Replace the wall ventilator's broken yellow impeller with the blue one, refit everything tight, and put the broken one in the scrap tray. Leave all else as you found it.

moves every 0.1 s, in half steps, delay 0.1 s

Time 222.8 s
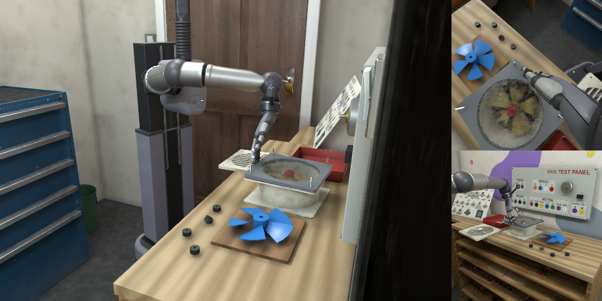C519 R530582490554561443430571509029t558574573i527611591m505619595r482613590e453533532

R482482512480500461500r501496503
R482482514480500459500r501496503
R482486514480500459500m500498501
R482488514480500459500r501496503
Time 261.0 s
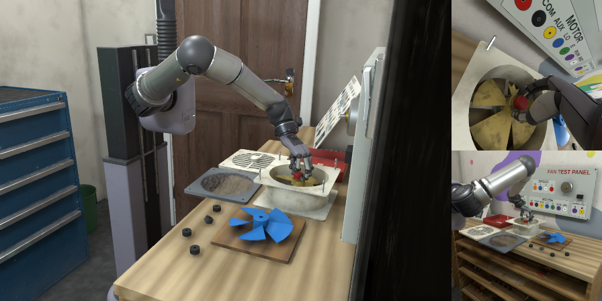C519 R547598481500600500532500405033t513517604i520562605m505562605r491533555e480516472

R497498503500628500500e565538556
R499498504500628500500
R499498502500624500500e551552541
R499500504498590499500
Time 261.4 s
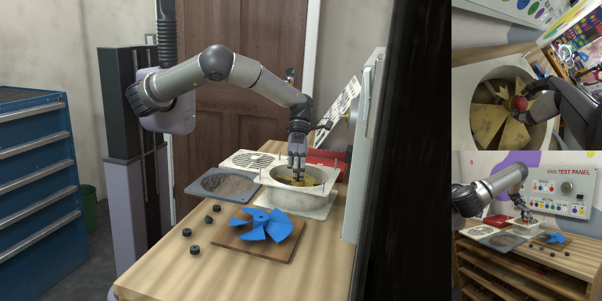C519 R547598481500600500455500411033t513517604i520562605m505562605r491533555e491524482

R497500503498548499500
R498498501
hold
hold
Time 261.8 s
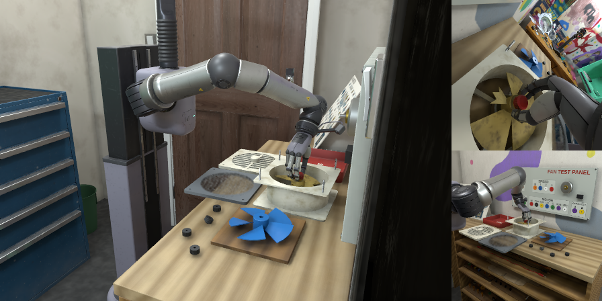C519 R546598481500600499437500423033t513517604i520562605m505562605r491533555e494527484

R499498502500498500500t499503500i500498500m500499500
R499498502t499505500i500496500m500496500
R499498502500496500500i500496500
R500498500500488500500t500504500i500496500m500496500
R500498500500452500500t500504500i500496500m500496500
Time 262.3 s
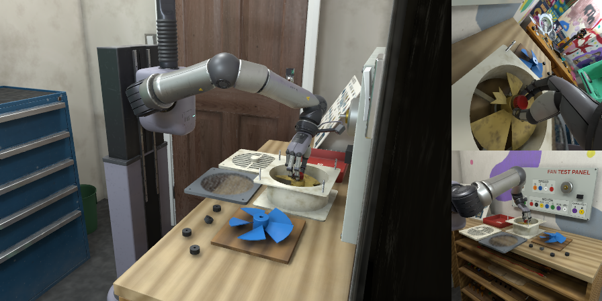C519 R546598481500600500438500421026t512521604i520558605m505559605r491533555e493526483

R498498499500412500500t500499500i500496500m500496501e465462469
R498498501500384500500t500503499i499499500m501500500
R498498501500372500500t500509498i499498499m500498499r500501499e440458446
R499498504500370500500t501515496i499497499m500497498r500500497
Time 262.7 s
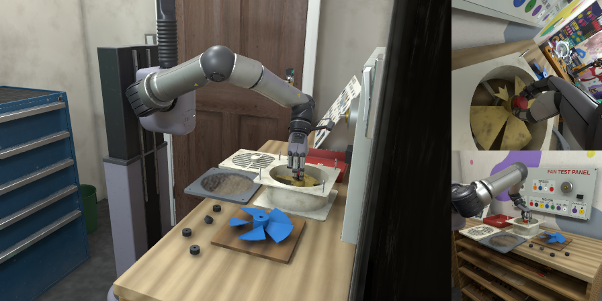C519 R547598481500600500487500401024t513520605i520556605m505557605r491533555e486519477

R499498504500370500500t500515496i499496499m499495498e425476433
R498498501500372500500t500515496i500495499m500494498r500500498
R498498499500372500500i500494499r500500498
R498498499500370500500t499513497r500500498e419512434
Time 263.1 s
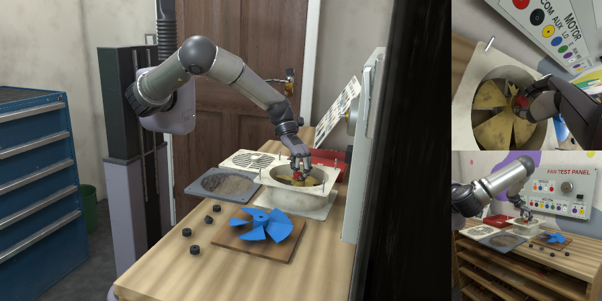C519 R546598481500600500563500422021t514523604i520556605m505557605r491534552e473516466

R498498499500372500500r500500498
R500498500500386500500t498513496i499494498r500501498
R500498500500402500500e461520468
R500498500500416500500m499493497r500501498
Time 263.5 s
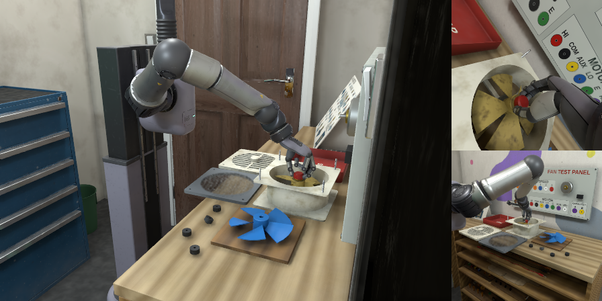C519 R546598481499600500599501487021t513523604i520556605m506557605r491534550e462518458

R502498501501422498500
R502498501501420498500e482578460
R502498501500412500500t499511497i499495499m500494498r500501499
R501498498500400500500t500513496
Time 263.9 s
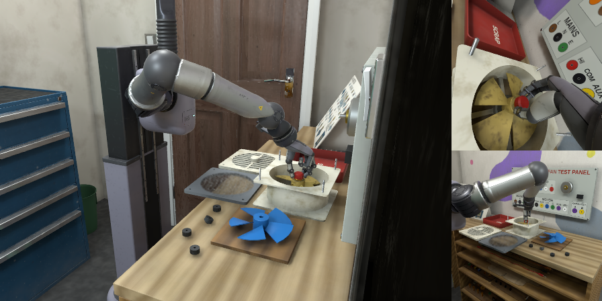C519 R546598482500600500593500536021t513523604i520555605m505557604r491535548e459530451

R500498500500390500500t500514496m500494498r500501499
R500498500500380500500t499514496
R502498501500374500500e576550532
R501498502502370501500
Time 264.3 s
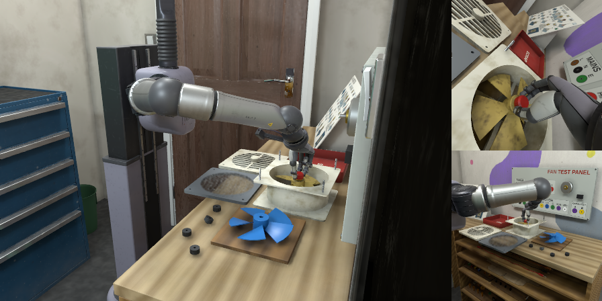C519 R546598481499600499550501586021t513523604i520556605m505557605r491536547e467541453

R501498502502368501500
R501498502500368500500
R501498504500368500500
R501498504499400502500t498512497m500493498
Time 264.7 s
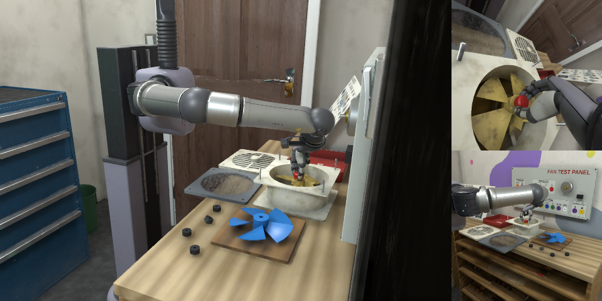C519 R546598481501600500473500596021t513523604i520556605m505557605r491536547e485545465

R501498504499444504500
R499498504
hold
hold
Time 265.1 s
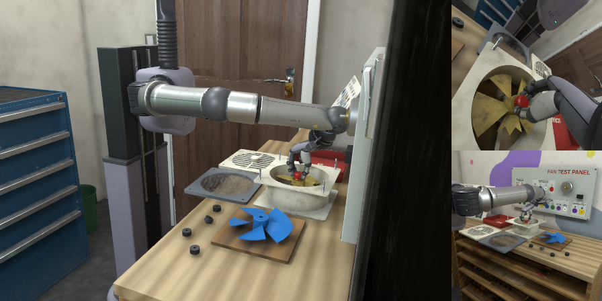C519 R546598481500600501442499581021t513523604i520556605m505557605r491536547e491546472

R499498504498508499500t498510497i500496499m500495498
R499498504498524499500t499505499i500498499m500498499
R499498504498560499500t500499500i500501500m500501500e456496450
R499498502498596499500t500498500i500502500m500502500
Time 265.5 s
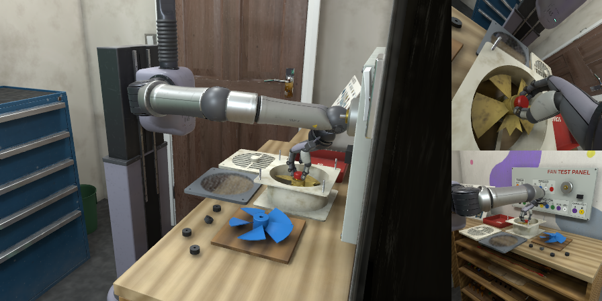C519 R546598481500600500449500586022t512522604i520556605m505557605r491536547e487545468

R499498502500620500500t501497500i500503500m500503500
R498496501501628498500t501497500i500504500m500504500e396486419
R497496503501630498500t501496500i499505500m500504500r500499503
R499496504501628498500t500497500i500504500m500502500r500498505
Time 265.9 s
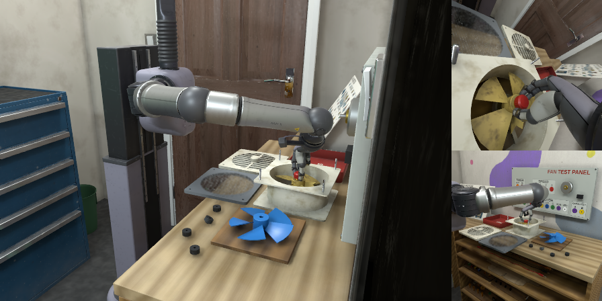C519 R546598481500600499519501598029t513519604i520560605m505561605r491536547e470543454

R499498504502622499500i500502500r500498506
R501498504502614499500r500499505
R501498504501606498500r500500504e466430503
R501496504501596496500
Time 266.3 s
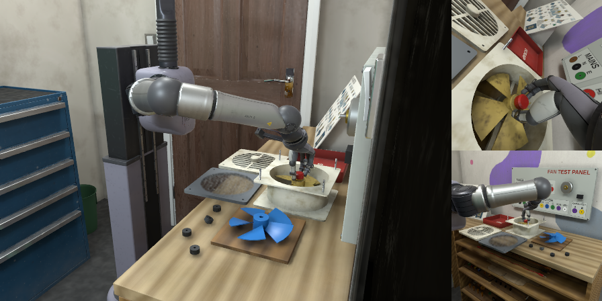C519 R546598481499600499581502559033t513517604i520563605m505562605r491534553e459533451

R501496504503586497500
R499496504502578499500e514422539
R499498502502580501500
R499498502500586500500e526462532
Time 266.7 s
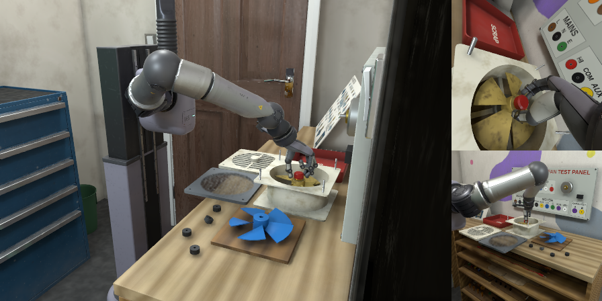C519 R546598481500600500599501511034t513516604i520563605m505562605r491534555e461519457

R502498501501600498500
R502496501499614498500
R504498501499626498500
R503496503499630498500
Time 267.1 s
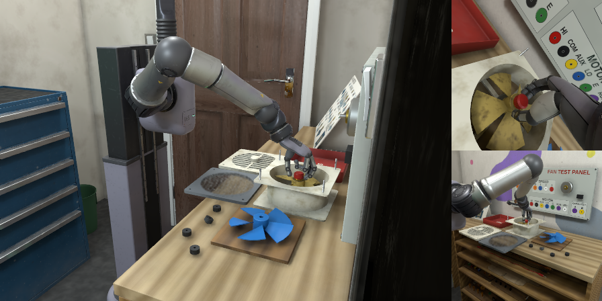C519 R546598481499600500587501450034t513516604i520563605m505562605r491534555e470515464

R501498504499630498500e579504566
R499498504501630498500
R499498504500630500500
R499498502500630500500e567538556
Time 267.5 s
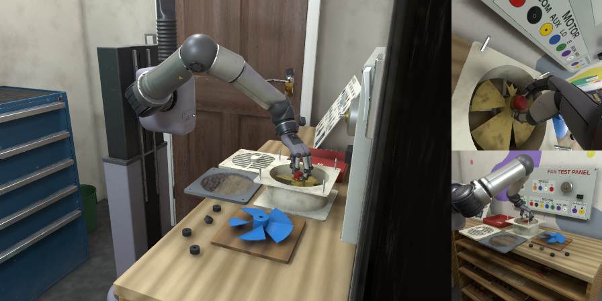C519 R547597481500600500523500403034t513516604i520563605m505562605r491534555e483516476

R499500504498628499500
R498500501498624499500e553556540
R497498503500592500500
hold
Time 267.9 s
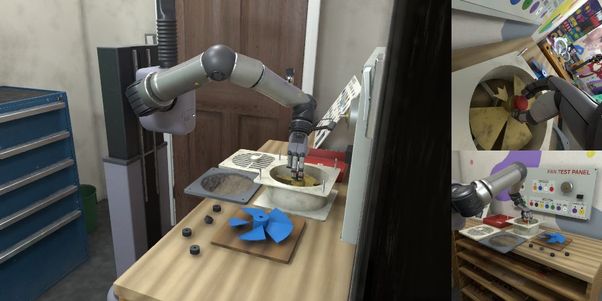C519 R547598481500600500448500415034t513516604i520563605m505562605r491534555e493525483

R498498501500516500500
hold
hold
R500498500500498500500t500502500i500498500m500498500
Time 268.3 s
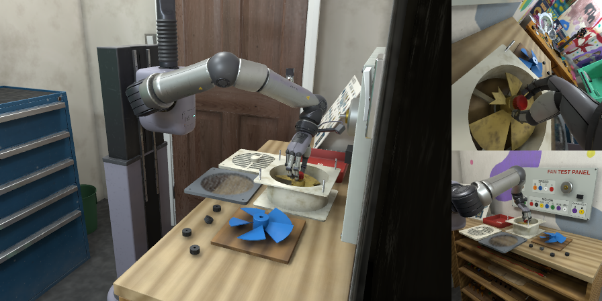C519 R546597481500600500437500423034t513516604i520563605m505562605r491534555e494526484

Rt500505500i500496500m500496500
R499498502500496500500i500496500
R499498502500488500500t500504500i500496500m500496500
R499498502498452499500t500499500i500496500m500496500
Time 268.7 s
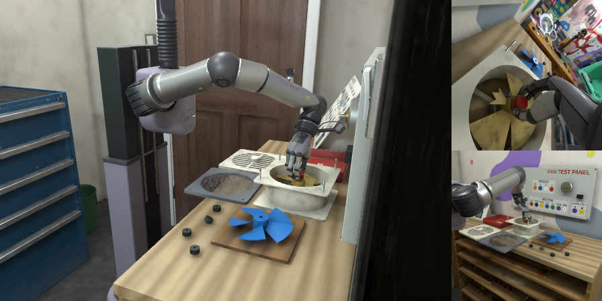C519 R547597481500600500439500421026t513520605i520559605m505558605r491534555e493526484

R498498499498412499500i500496500m500496500e466462472
R498498501500382500500t500501500i500501500m500501500
R499496502500372500500t500507499i499499500m500499500r500500499e440456448
R499496504500368500500t500513497i499497499m500497499r500500497
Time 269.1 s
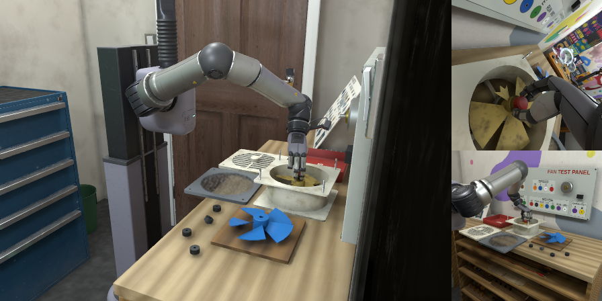C519 R547597481500600500498500400025t513520605i520557605m505557605r491534555e486518478

R497498503500370500500t501516496i499494499m500495498e426474436
R498498501499370502500m500495498
R498498501500370500500t499514496i500494498m500493497r500500498e417502427
R498498501500370500500r500500498
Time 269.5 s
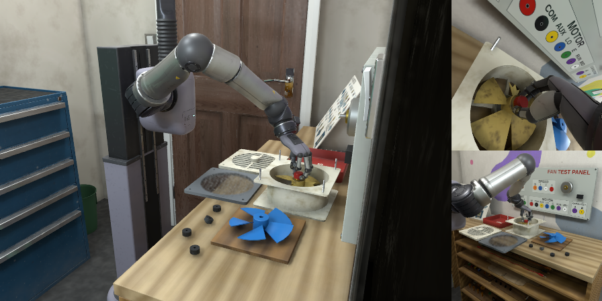C519 R547597481500600500571500430021t515523604i520556605m505556605r491534552e473515467

R498498499500372500500m500493498r500500498
R498498499500386500500r500500498
R498498499500402500500e461522468
R500498500501418498500t499512497m500492497r500501498
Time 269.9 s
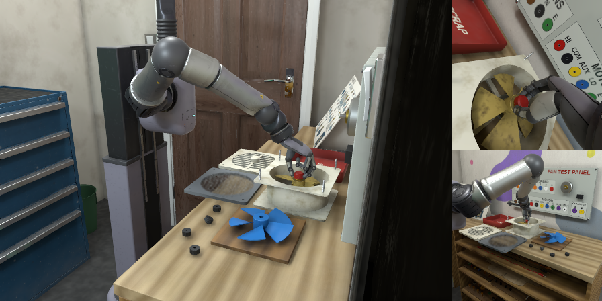C519 R546597481499600499600501495021t514523604i520556605m505557605r491534550e462517458

R500498500502424499500e476560460
R500498500502422501500
R500498500500414500500r500501498
R500498500500402500500
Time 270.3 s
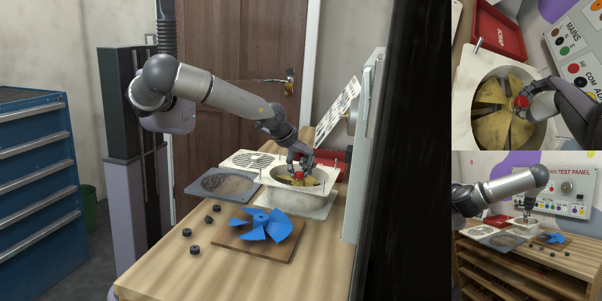C519 R546597481499600500590501543021t514523604i520556605m505557605r491535548e459529452

R500498500500392500500
R500498500500382500500e553568511
R499498502501374498500
R499500502501370498500
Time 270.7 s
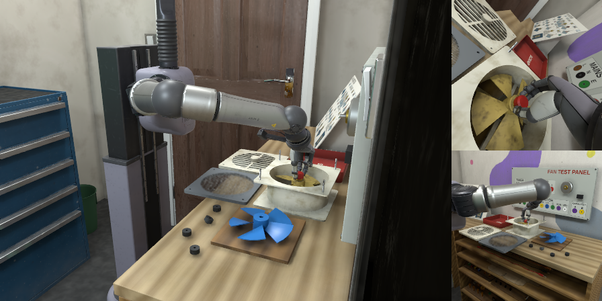C519 R546597481499600499542501591021t514523604i520556605m505557605r491536547e467541453

R499498502500368500500
R499498502500368500500
R499498502499370502500
R499498502499400502500
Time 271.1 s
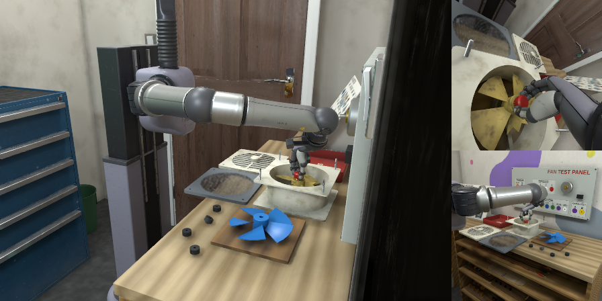C519 R546597481500600500463500593021t514523604i520556605m505557605r491536547e485545466

R499498504499444502500
hold
hold
Rt498512497i499495499m500494498
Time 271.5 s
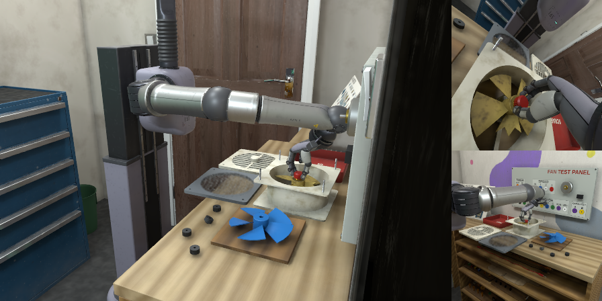C519 R546597481500600501441499581021t514522604i520555604m505556605r491536547e491546472

Rt498508498i499497500m500496499
R499498502498508499500t499504499i500499500m500498499
R499498502498518499500t501500500i500500499m500501500
R499498502499550498500t500499500i500502500m500502500e463502454
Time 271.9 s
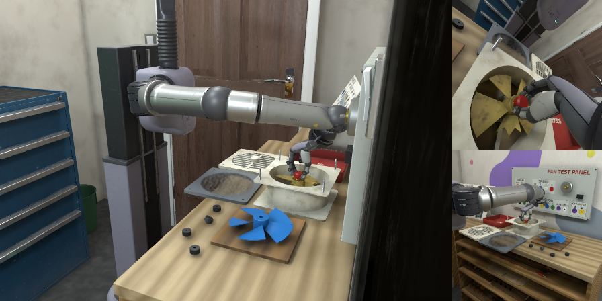C519 R547597481500600500445500584023t514521605i520556605m505557605r491536547e490545471

R499498502499586498500t500497500i500503500m500503500
R498498499501614498500t500496500i500504500m500504500
R498496501500626500500i500503500
R497498503502630501500t500497500
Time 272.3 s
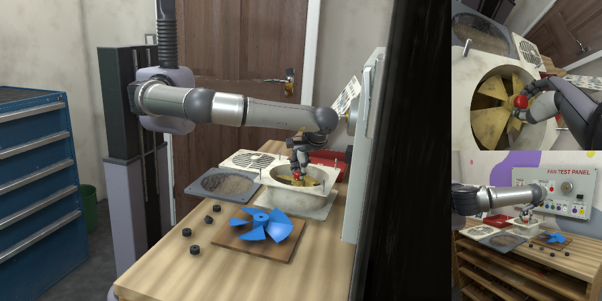C519 R547598481500600499503501600030t514518605i520560605m505561605r491536547e476544458

R499496504502632499500m500501500r500499504
R499498504501626498500t499499500i500501500m500501500r500498505e413458463
R499496504501620496500i500502500r500498506
R498496506501608496500r500499505
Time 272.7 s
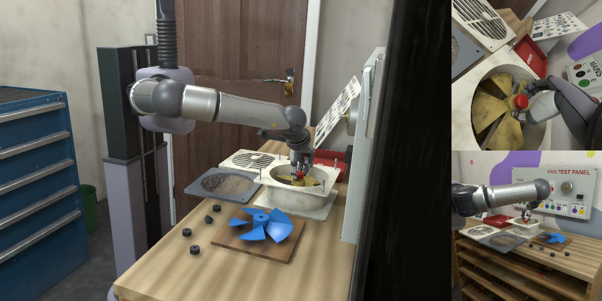C519 R546598481499600498573502568033t513516605i520561605m505562605r491534551e461536451

R500496506503598497500e481422516
R501496504502586499500r500500502
R501498502502578499500
R499498502502574501500r500500501e520436539
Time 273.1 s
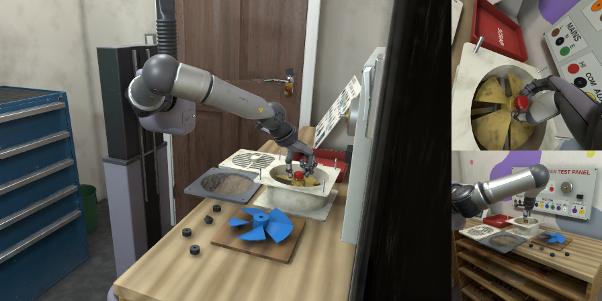C519 R546597481500600499598500519034t513516605i520563605m505562605r491534555e460522455

R499498502500576500500
R500498500501588498500
R502498501501606498500
R503496503501620498500e562488546
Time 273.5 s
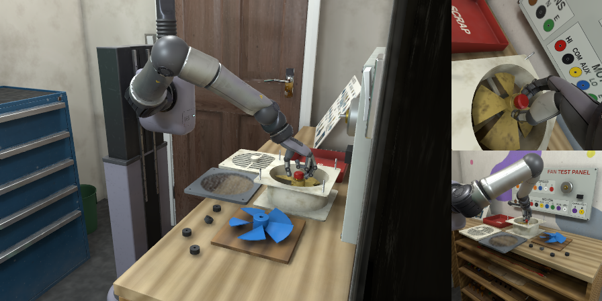C519 R546597481499600500594501467034t513516605i520563605m505562605r491534555e465515461

R503496503499628498500
R501498502499632498500
R499498502499632498500e579510568
R499500504498632499500
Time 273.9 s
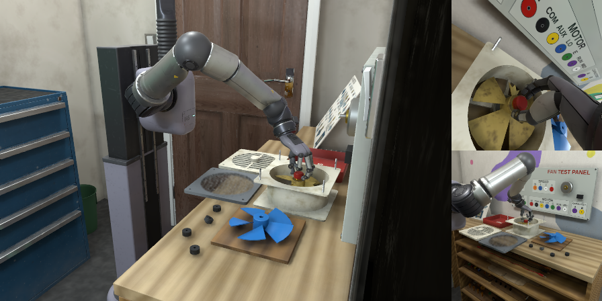C519 R547597481500600500541500409034t513516605i520563605m505562605r491534555e479514472

R499498504500630500500
R499498504500630500500e564544553
R499498504500630500500
R497500503500608500500
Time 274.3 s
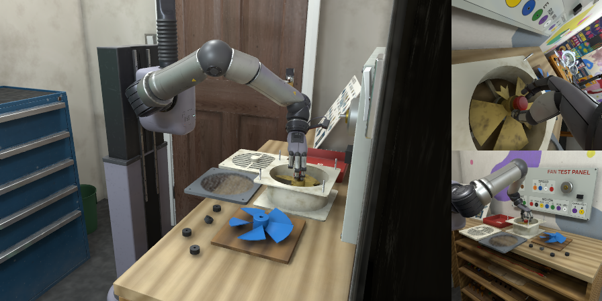C519 R547597481500600500462500408034t513516605i520563605m505562605r491534555e491521482

R498500501500566500500
R498498501
hold
hold
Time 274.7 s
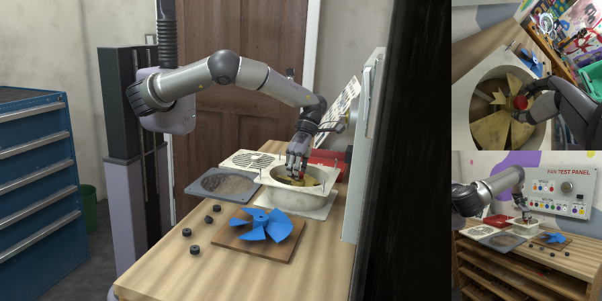C519 R546597481500600500437500422034t513516605i520563605m505562605r491534555e494525485

hold
R500498500t500506500i500496501m500496501
R500498500498498499500
R500498500498496499500i500496500m500495500
R499498502500488500500t499500500i500494500m500494500e496500493
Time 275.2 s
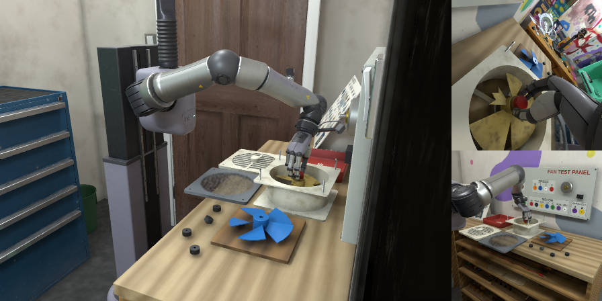C519 R547597481500600500438500422026t513520605i520559606m505559606r491534555e494525485

R499498502500452500500t500503499i499497499m500498499
R498498499500410500500t500508498i499496499m500497498r500500498e465462469
R498498501500380500500t501513497i499496499m500496498
R498498501499370502500t500513497m500495498r500500497e439454450
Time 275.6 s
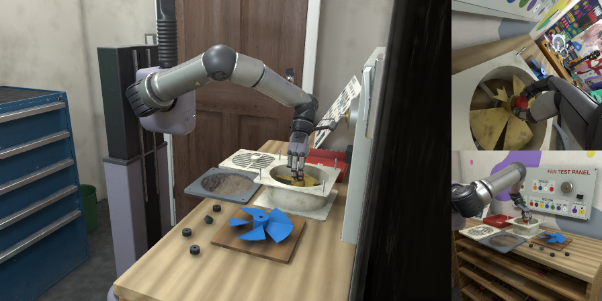C519 R547597481500600500478500402022t514521604i520556605m505556605r491534554e488519481

R498496501499368502500t500514496i500496499
R498496501500368500500m500495498r500500498e425476433
R498498501500368500500t499513496i499495498r500500498
R498498501500368500500r500500498
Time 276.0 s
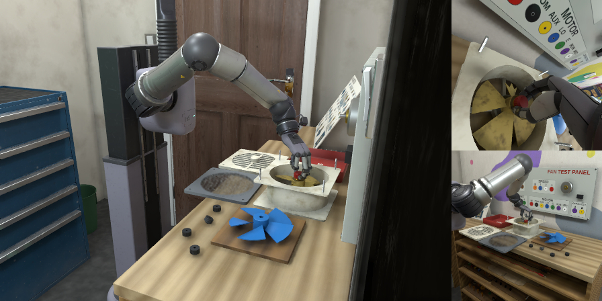C519 R547597481500600500556500417021t514522604i520556605m505556605r491534551e476514470

R498498501500368500500r500500498e417510431
R498498501500372500500
R498498499501388498500t498511497m500494498r500501498
R500496500501408498500e463518469
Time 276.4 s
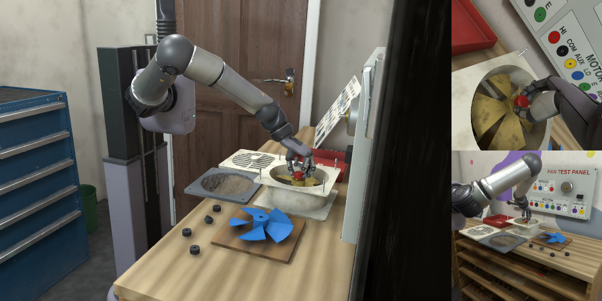C519 R546597481499600500598501481021t514523604i520557605m505557605r491534549e463516460

R500496500501422498500
R500498500500428500500i500494499m500493498r500501498e478556461
R500498500500424500500
R500498500500416500500t498507499i500497500m500495499r500501499
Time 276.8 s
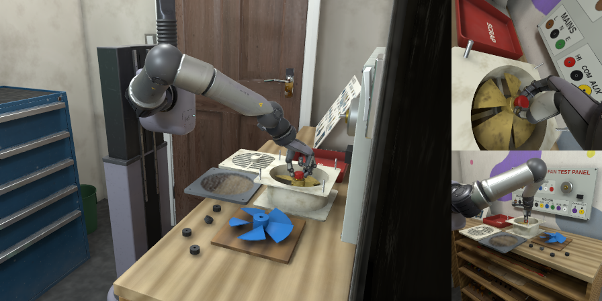C519 R546597481499600500596501528021t513523604i520556605m505557605r491535547e459524454

R500498500500404500500
R500498500500394500500t498508498
R500498500501382498500t499510497i499495499e550568508
R499500502501374498500t499511497m500494498
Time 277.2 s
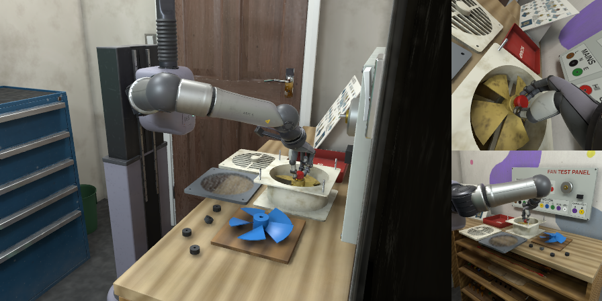C519 R546597481499600499561501579022t513523604i520557605m505557605r491536547e463538451

R499500502500368500500i499494498m500493497
R499498502500366500500
R501498502500366500500
R499498502500368500500m500493498
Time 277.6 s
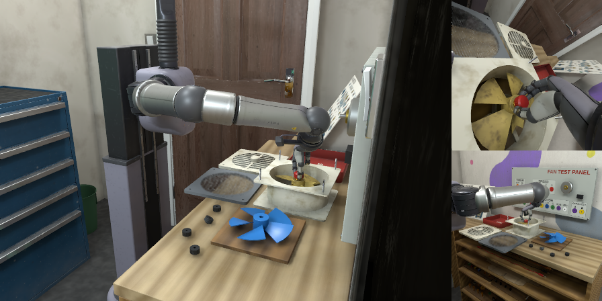C519 R546597481500600500484500599021t513523604i520556605m505557605r491536547e480544461

R499498504499396502500
R499498504499440502500
hold
hold
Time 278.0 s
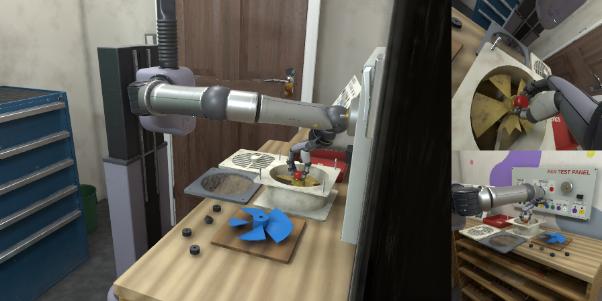C519 R546597481500600501442499581021t513523604i520556605m505557605r491536547e490545472

hold
Rt499507498i500498500m500496499
R499498504498508499500t499503499i500499500m500498500
R499498502498524499500t500499500i500500499m500501500e481504478
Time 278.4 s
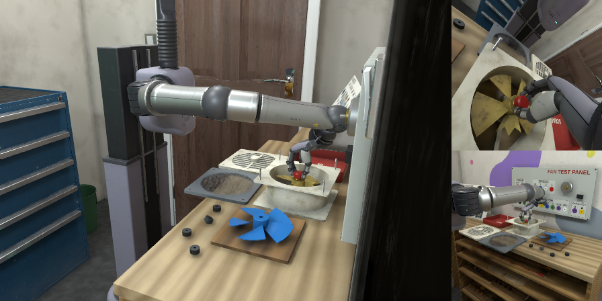C519 R546597481500600500443500582022t513522604i520556605m505557605r491536547e490545471

R499498502498562499500t500499500i500501500m500502500
R499498502498598499500t500498500i500503500m500503500
R498498501501622498500t500497500i500504500m500504500
R498496501502630499500t500496500i500504500
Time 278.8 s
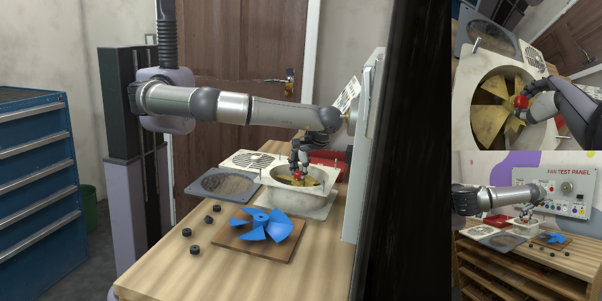C519 R547597481500600498490502599027t512520604i520559605m505560605r491536547e479544460

R497496503502632499500i500502500r500499502e398478434
R499496504501630498500i500502500m500501500r500499504
R499496504501624498500m500501500r500498505
R501496504503616497500r500499505
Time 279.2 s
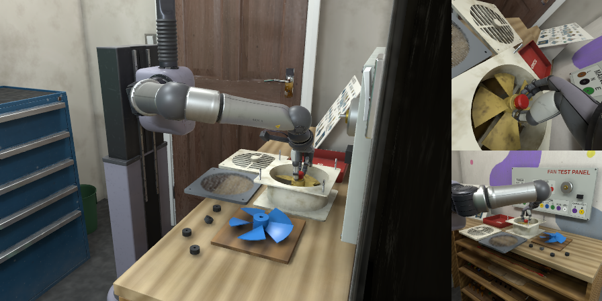C519 R546597481499600498565502576033t512517604i520562605m505562605r491535550e462538451

R500496506503606497500i500501501r500499504e467428505
R500496506503596497500r500500503
R501496504502584499500
R499498502502574499500
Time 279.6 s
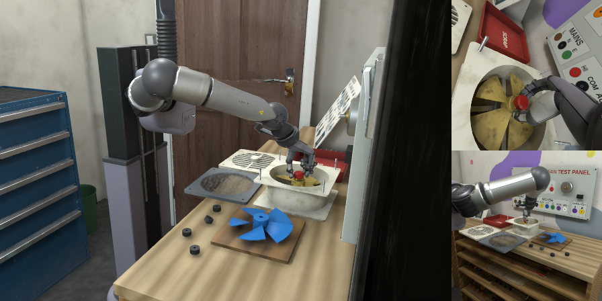C519 R546597481500600499597500526034t512517604i520563606m505563605r491534555e459523454

R499498502500572500500e522438541
R499498502500574500500
R502498501500588500500
R502498501501608498500
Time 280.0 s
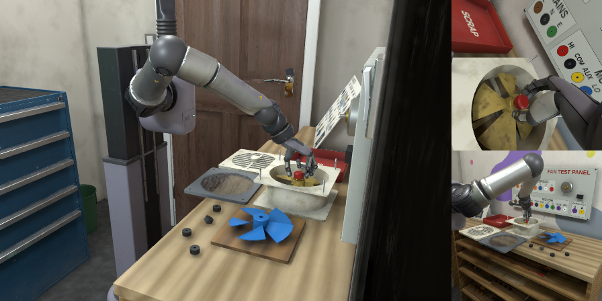C519 R546597481499600500598501479034t512517604i520563606m505563605r491534555e464515461

R501498502499624498500
R501498502499630498500e574494562
R501498502499632498500
R501498502501632498500
